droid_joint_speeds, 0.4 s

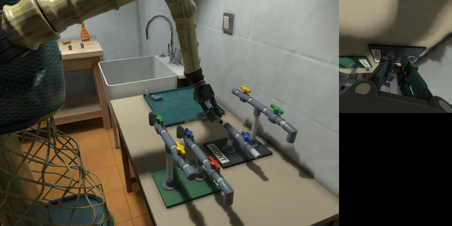R joints 111 1 22 92 94 64 -4, 796 -199 104, 18 -67 -72, 96 -4 27, 21. Torso joints 753. Base. Camera 278 -1031 653, 30 82 -48, 94 -35 -2

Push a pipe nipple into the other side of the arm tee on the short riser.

[0.00, 0.02, -0.05, 0.02, -0.05, 0.00, -0.05, 1.00, 0.000, 0.000, 0.000, 0.000]
